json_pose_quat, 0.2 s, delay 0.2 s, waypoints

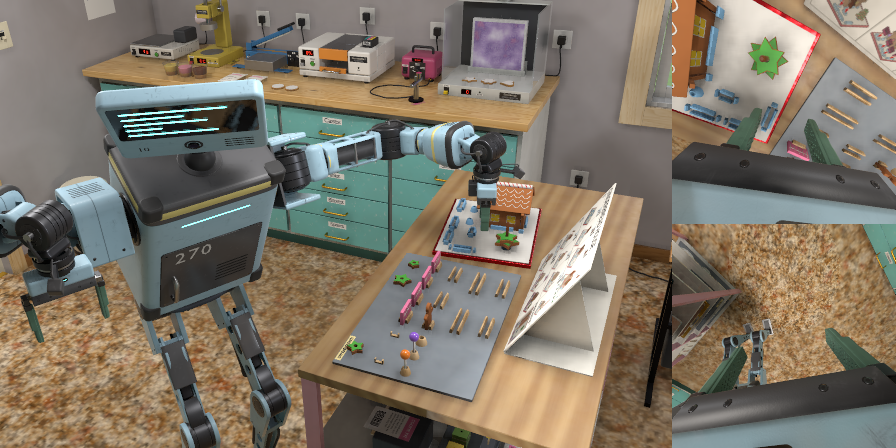R 328 -375 261, 0 0 -100, 0 -100 0, 110. L 343 678 126, 0 1 -100, 74 -67 -1, 61. Base. Camera 1457 -499 1012, -74 47 -49, 56 83 -4
{"right": {"position": [0.328, -0.375, 0.261], "rotation": [0.000, 1.000, 0.000, 0.000], "gripper": 0.110}, "left": {"position": [0.343, 0.678, 0.126], "rotation": [0.006, -0.915, -0.404, -0.005], "gripper": 0.061}, "base": [0.000, 0.000, 0.000]}

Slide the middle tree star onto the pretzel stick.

{"left": {"position": [0.330, 0.581, 0.110], "rotation": [0.003, -0.913, -0.407, -0.002]}}
